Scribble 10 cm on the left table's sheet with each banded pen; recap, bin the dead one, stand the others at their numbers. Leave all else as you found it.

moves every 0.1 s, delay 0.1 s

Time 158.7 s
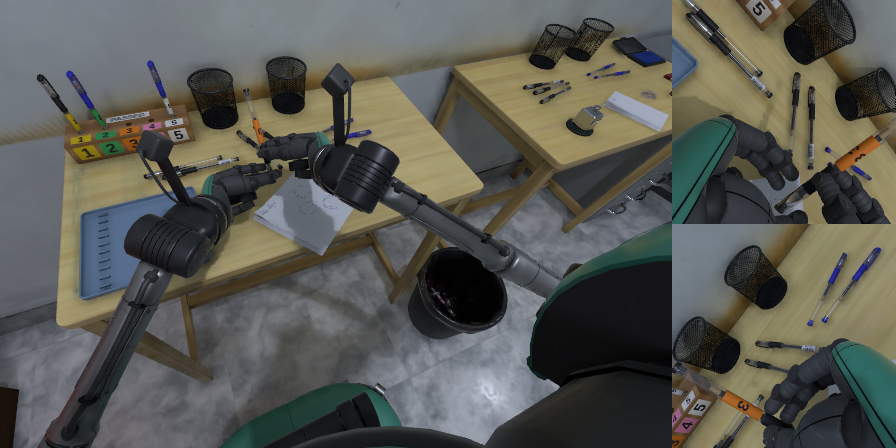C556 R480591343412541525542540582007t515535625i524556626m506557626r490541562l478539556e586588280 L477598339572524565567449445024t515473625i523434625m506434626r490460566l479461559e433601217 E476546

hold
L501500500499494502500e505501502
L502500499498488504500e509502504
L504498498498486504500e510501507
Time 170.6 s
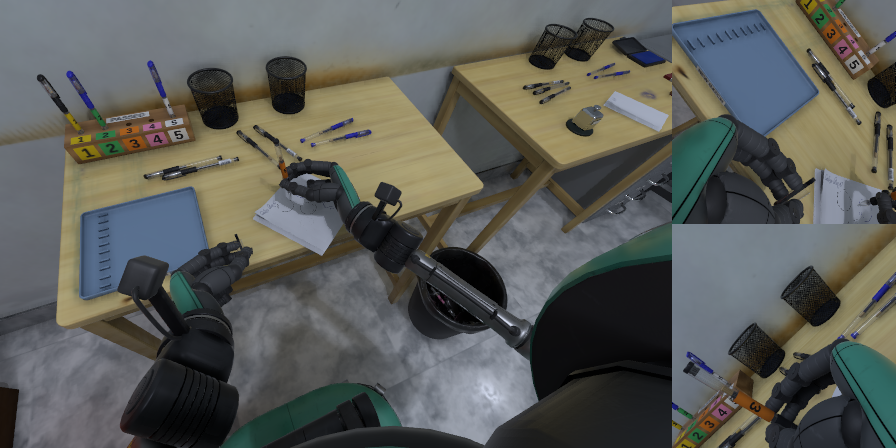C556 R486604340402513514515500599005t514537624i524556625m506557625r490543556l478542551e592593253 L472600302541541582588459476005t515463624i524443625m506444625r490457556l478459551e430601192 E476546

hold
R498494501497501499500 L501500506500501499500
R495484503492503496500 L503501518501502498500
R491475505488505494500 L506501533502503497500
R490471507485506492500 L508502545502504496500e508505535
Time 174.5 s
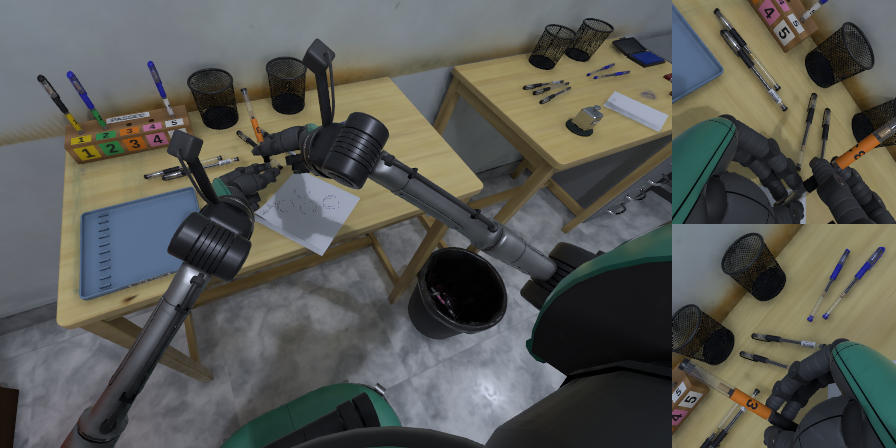C556 R478591344415549519543542580010t514534624i524559625m506560625r490543556l478542551e582586287 L477597339555530578579452463005t515464624i524443625m506444625r490457556l478459551e436601221 E476546

Rm500504500r500499503
Rr500498507l501498506 Lt500491497
Rr500499504l500499504 Lm500505498
R506496499500498500500l500500503
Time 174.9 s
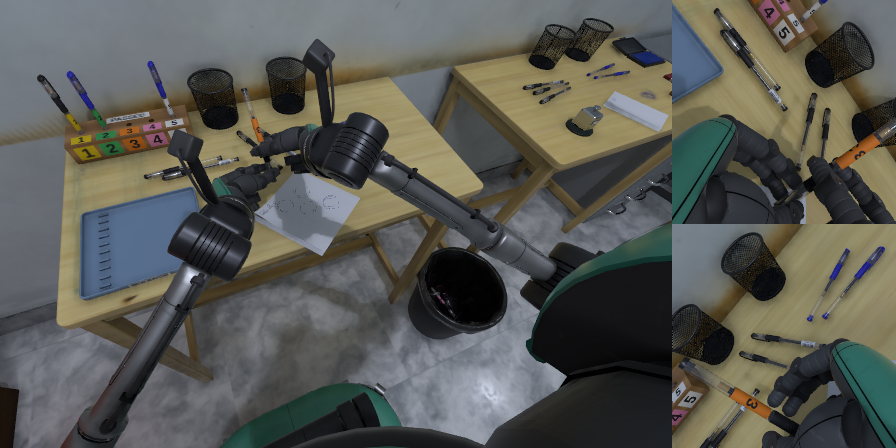C556 R478591344415549519543542580019t514530624i524563625m506564626r490541560l478540554e582587287 L477597339555530578579452463006t515464624i523443626m506444625r490457556l478459551e436601221 E476546

R516490496500496500500t501500500r500500502l500500502 Lt500491498
R524486495500495500500e531481497 L497498501500501503500
R526485494500494500500r500500502e534476497 L492494502499502509500
R520488496500495500500r500500502l501500501 L484490503499503518500
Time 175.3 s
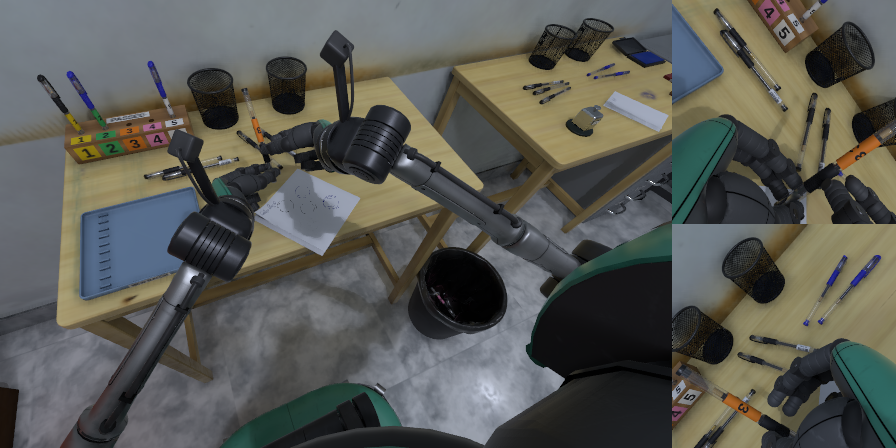C556 R483588343414549516539543582020t515530624i524564625m506564626r490541563l478540558e589582286 L477597339555531577580453462006t515465625i523443625m506444625r490457556l478459551e435601221 E476546

L478486504499505526500e476489517
Rl501500501 L474483506499506530500e471484520
R499500500r500499501 L472483507498507532500
L473483506498507533500
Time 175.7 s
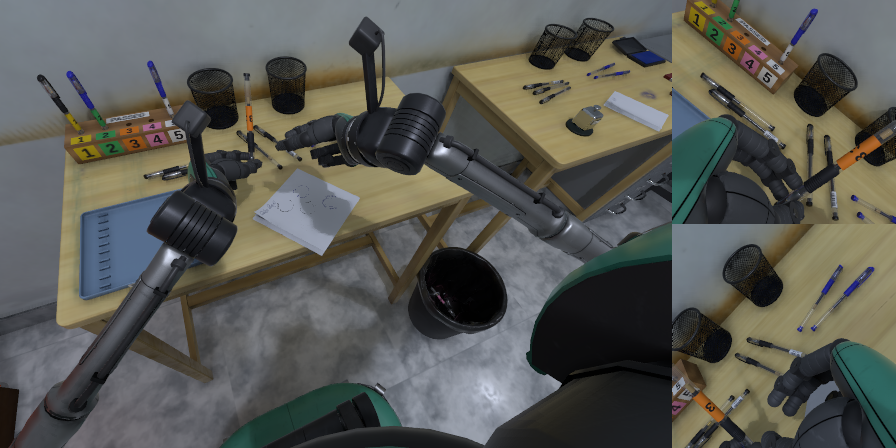C556 R488585342414549512536543583020t515530624i524564625m506564626r490541565l479539559e596577286 L468593340546550574588481457006t515464625i523443625m506444625r490457556l478459551e426596228 E476546

L474483505499507533500
L474482506499507532500
L473483506499507532500e474478511
L473484506498507532500e474477509
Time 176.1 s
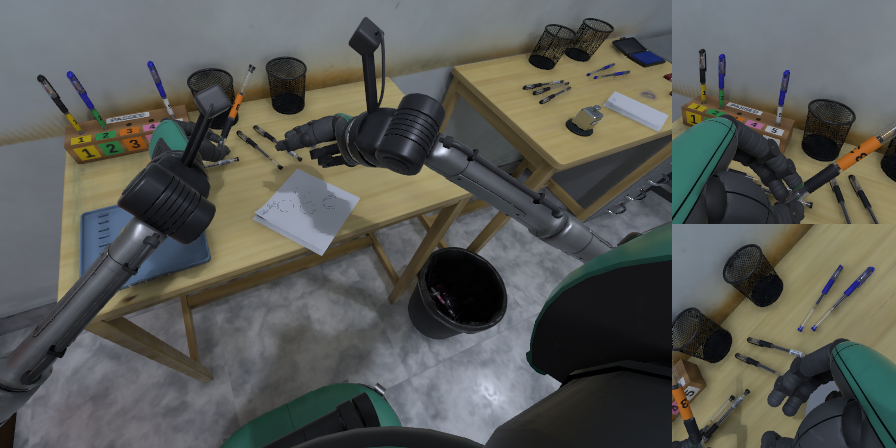C556 R488585342414549512536543583020t515530624i524564625m506564626r490540566l479539559e596577286 L456586343525569568583521449006t515464625i523443625m506444625r490457556l478459551e416589233 E476546

L474485506499507532500e476477507
L475485507499507532500e478478504
L475487508499508532500e478478502
L475488510498510532500e478477500
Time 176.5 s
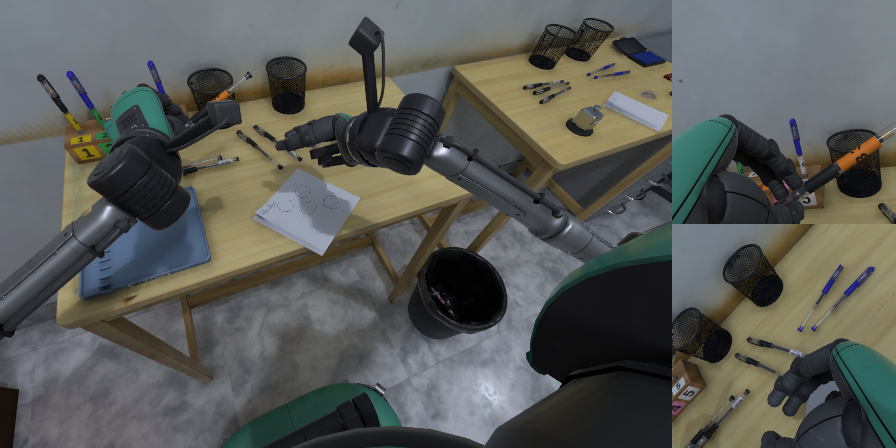C556 R488585342414549512536543583020t515530624i524564625m506564626r490540566l479539559e596577285 L444580345497576565560553440006t515465625i523443625m506444625r490457556l478459551e406579236 E476546

L475490512497511531500e479477498
L476491513497512530500e480477497
L477492514497513530500e481477496
L477494515497514530500e483476496
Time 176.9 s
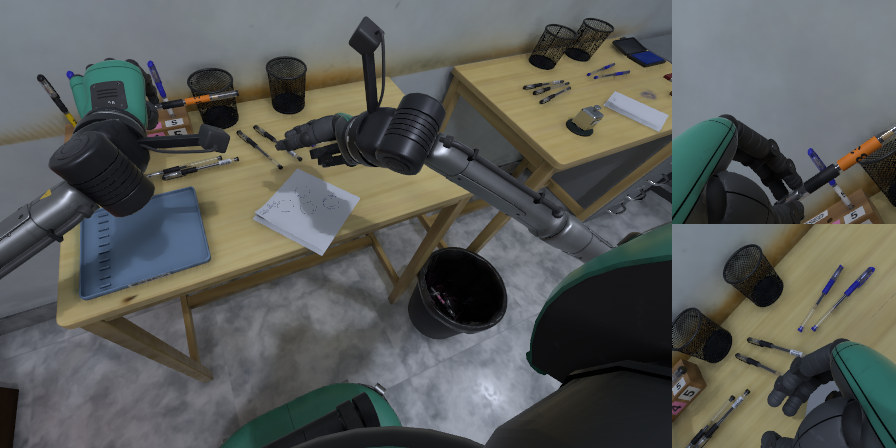C556 R488585342414549512536543583020t515530624i524564625m506564626r490540566l479539559e596577286 L433575350473572564522569431006t515465625i523443625m506444625r490457556l478459551e397570236 E476546

L477494516496515529500
L478496517495515528500
L479497519495516528500
L479498520495516528500
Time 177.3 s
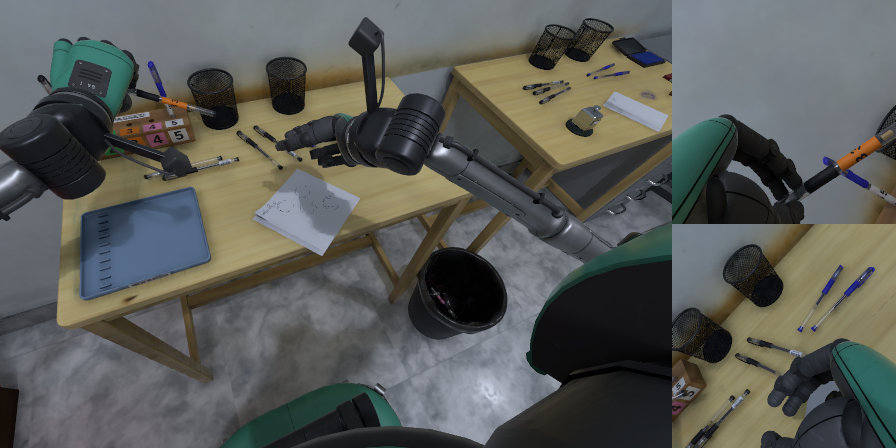C556 R488585342414549512536543583020t515530624i524564625m506564626r490540566l479539559e596577286 L422573357457561567478564427006t515465625i523443625m506444625r490457556l478459551e391560235 E476546

L478498520494517528500
L478498520494517528500e493466508
L478497519494517528500e496462511
L479499520494516527500e500461514
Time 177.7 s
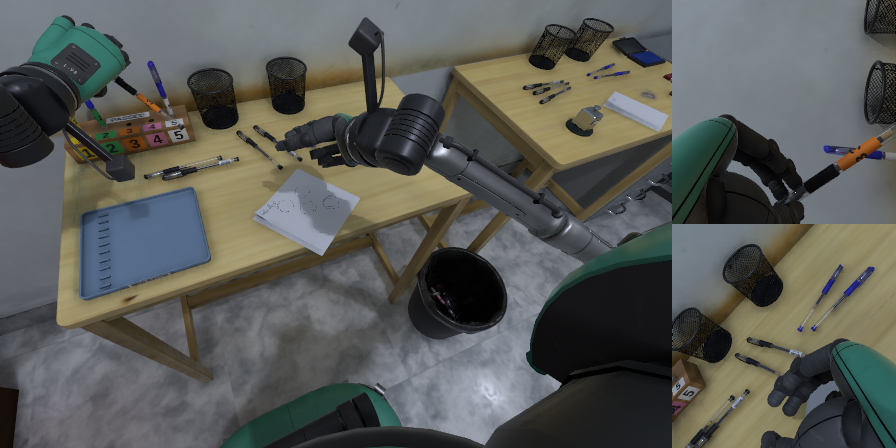C556 R488585342414549512536543583020t515530624i524564625m506564626r490540566l479539559e596577286 L413571365451548573439541432006t515465625i523443625m506444625r490457556l478459551e388548237 E476546

L479499521494515525500
L479502524495513522500
L480502527496511519500
L483505528497508514500
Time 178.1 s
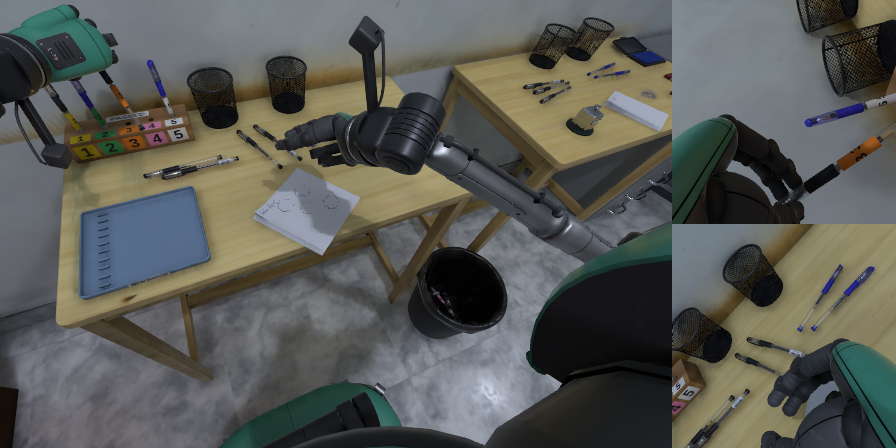C556 R488585342414549512536543583020t515530624i524564625m506564626r490540566l479539559e596577286 L404570374452536580416508446006t515465625i523443625m506444625r490457556l478459551e389533244 E476546

L486504526498505510500
L491504519498503506500
L497502509
hold
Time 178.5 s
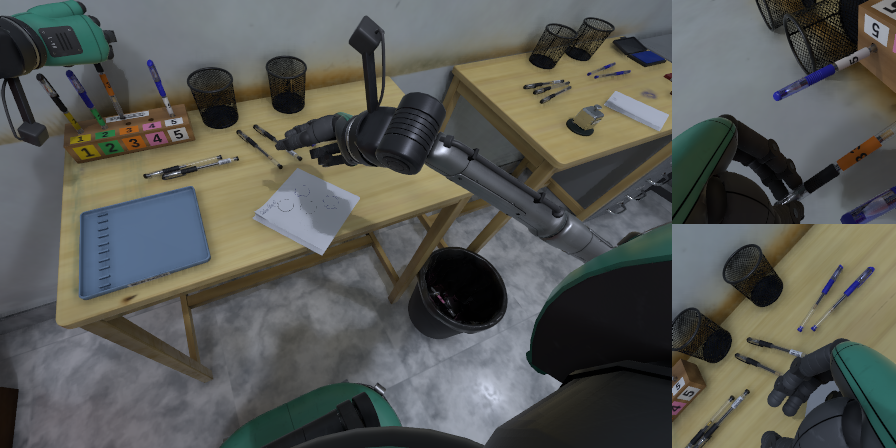C556 R488585342414549512536543583020t515530624i524564625m506564626r490540566l479539559e596577285 L398572385453531583412492453006t515465625i523443625m506444625r490457556l478459551e398530254 E476546

hold
hold
hold
L502505497502500498500
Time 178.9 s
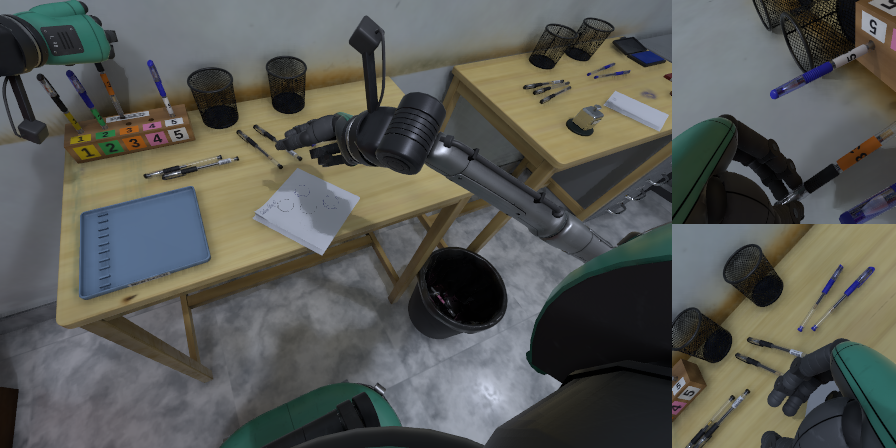C556 R488585342414549512536543583020t515530624i524564625m506564626r490540566l479539559e596577286 L398572385453531583412492453006t515465625i523443625m506444625r490457556l478459551e398530255 E476546

L502508495503500498500
L500509496503499498500
L499505500
L499505503500500500500
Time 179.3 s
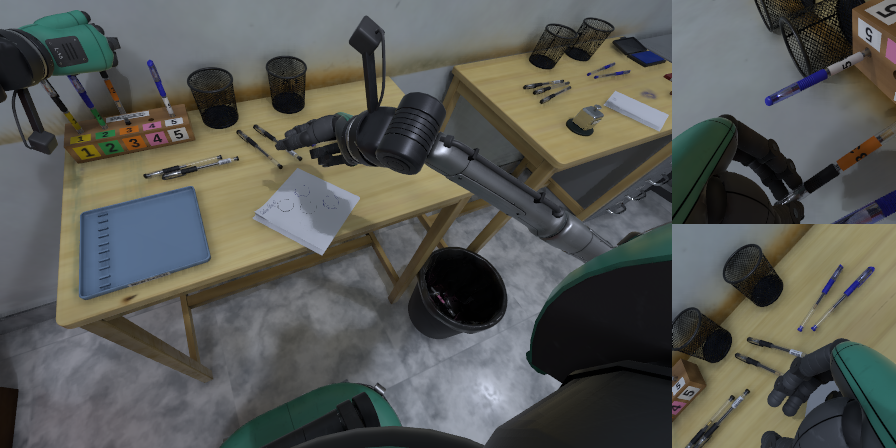C556 R488585342414549512536543583020t515530624i524564625m506564626r490540566l479539559e596577286 L398575384454530583412496453006t515465625i523443625m506444625r490457556l478459551e397535253 E476546

L499503506500501501500
L501502503503501501500
L501501497505500502500
L500500495504499502500
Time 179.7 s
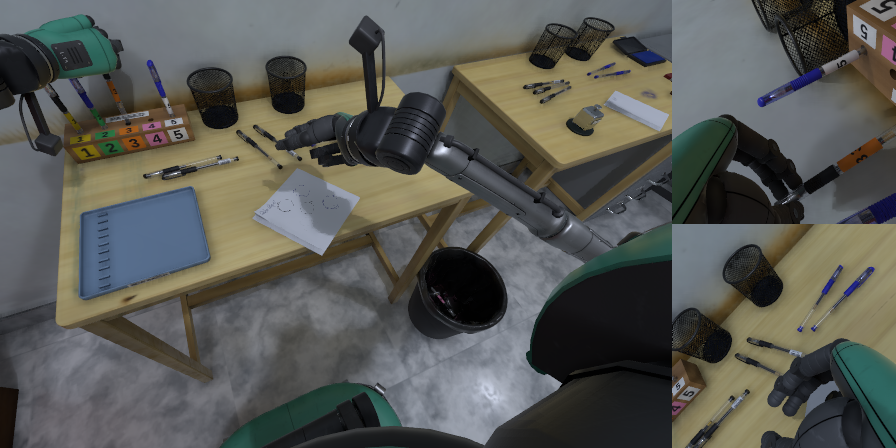C556 R488585342414549512536543583020t515530624i524564625m506564626r490540566l479539559e596577285 L398577386454527584412496453006t515465625i523444625m506444625r490457556l478459551e398538254 E476546

R500499499 Lt502491497m499504498
hold
hold
L506502492506501502500
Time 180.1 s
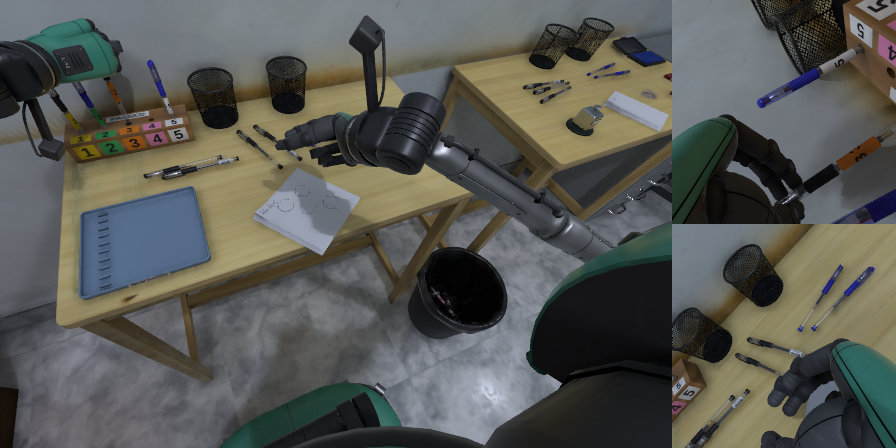C556 R488585342414549512536543583020t515530624i524564625m506564626r490540566l479539559e596577285 L398576385453525585412496452006t515464624i523443625m506444625r490457556l478459551e396541252 E476546

L510504484513501505500
L510506479517500507500
L505505480518499507500
L501509486512499505500
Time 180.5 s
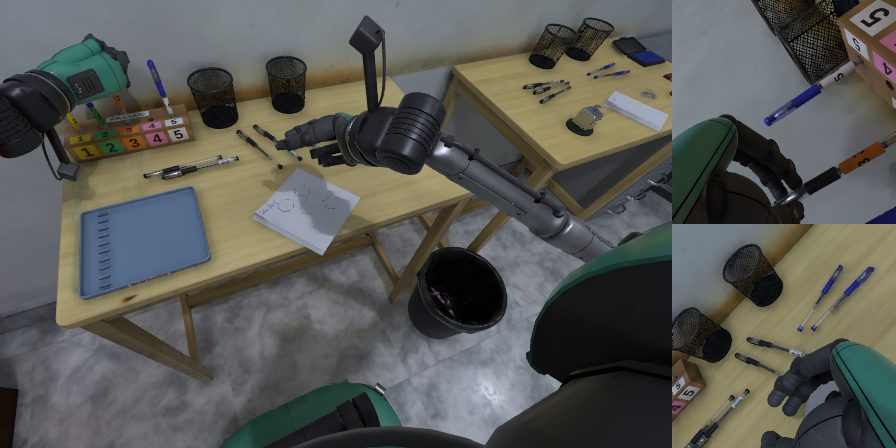C556 R488585342414549512536543583020t515530624i524564625m506564626r490540566l479539559e596577286 L402578379453507588412498453006t515464624i523444625m506443626r490457556l478459551e396558244 E476546

L499513493
L500511498
L500511499
L500506500
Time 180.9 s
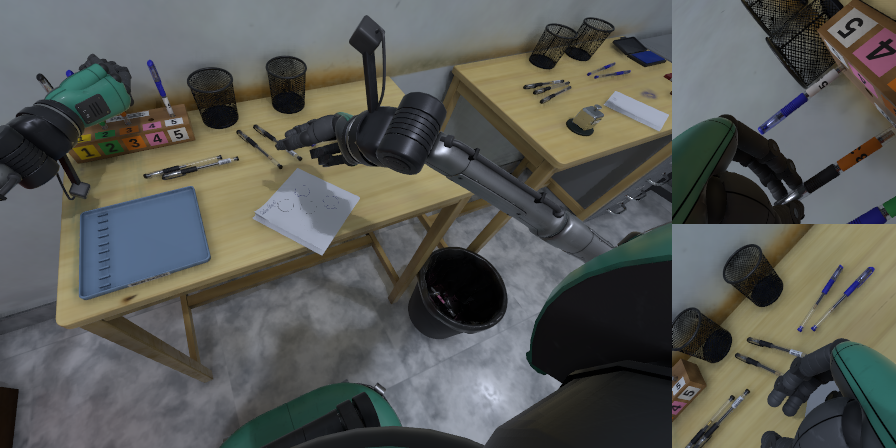C556 R488585342414549512536543583020t515530624i524564625m506564626r490540566l479539559e596577285 L402582376452499588412498452006t515464624i523443625m506444625r490457556l478459551e401572239 E476546

hold
hold
Lt500491498
Lt500493498i500503499m500503498
Lt500498499i500501499m500501499
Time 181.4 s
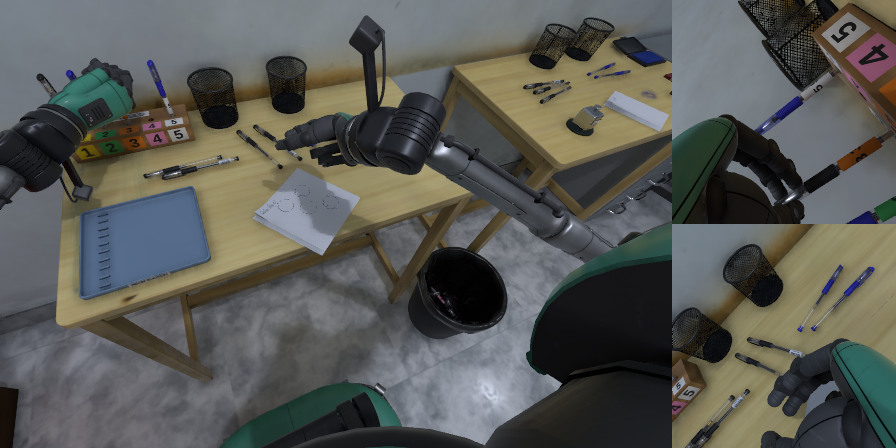C556 R488585342414549512536543583020t515530624i524564625m506564626r490540566l479539559e596577286 L402583376452499588412498452006t515464624i523443625m506444625r490457556l478459551e402573239 E476546

Lt501500500i500499500m500499500
Lt500501500i500499500m500499500
Lt500502500i500498500m500498500
Lt500502500i500497500m500497500
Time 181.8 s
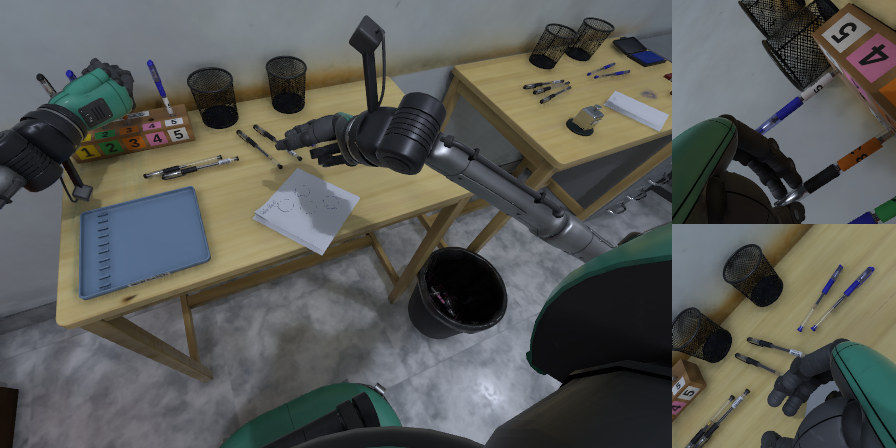C556 R488585342414549512536543583020t515530624i524564625m506564626r490540566l479539559e596577285 L402583376452499588412498452008t515466625i524442625m506442625r490457556l478459551e402573239 E476546

Lt500505500i500494500m500494500r500501501l500501501
Lt500506500i500493500m500493500r500500503
Lr500502506l501502505
Lr500501503l501501504
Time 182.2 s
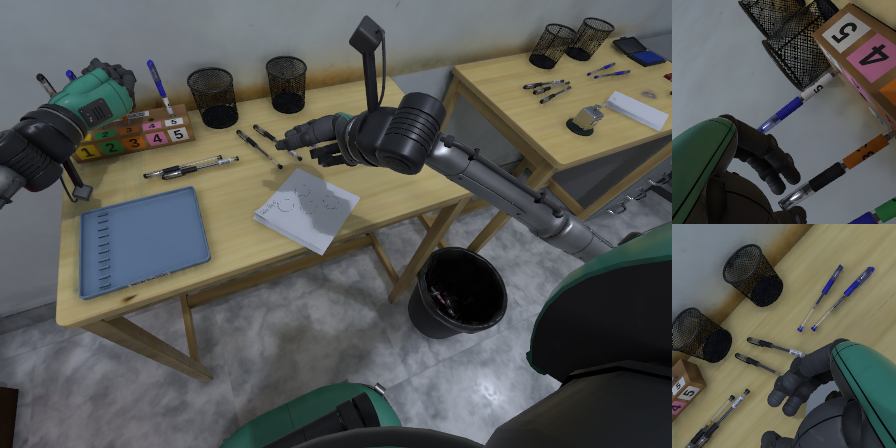C556 R488585342414549512536543583020t515530624i524564625m506564626r490540566l479539559e596577285 L402583376452499588412498452019t515470625i524436625m506437625r490458557l478459552e402573239 E476546

Lr500503504
Lr500502504l500500502
L501499498
L504497490m501500500l500500502
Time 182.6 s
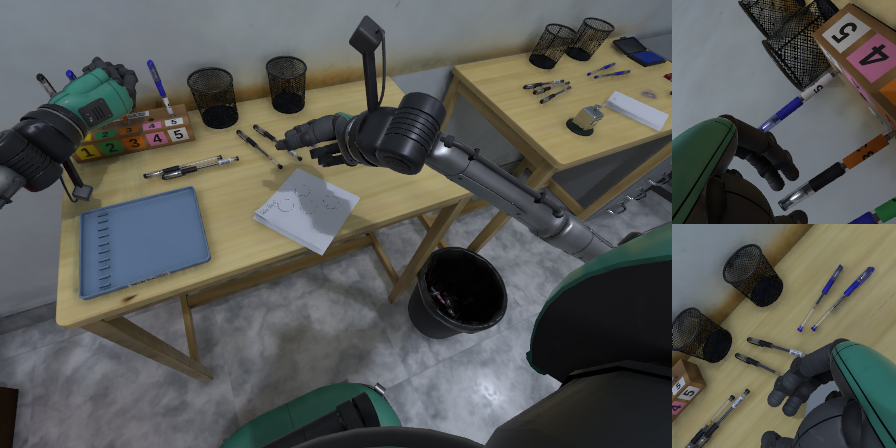C556 R488585342414549512536543583020t515530624i524564625m506564626r490540566l479539559e596577285 L402583376452499588412498452024t515473625i524434625m506434625r490461563l478461556e402573239 E476546

L509493480500499498500r500499501
L514488467501497492500r500499501l501500502
L518484458501495487500
L520483453501494484500
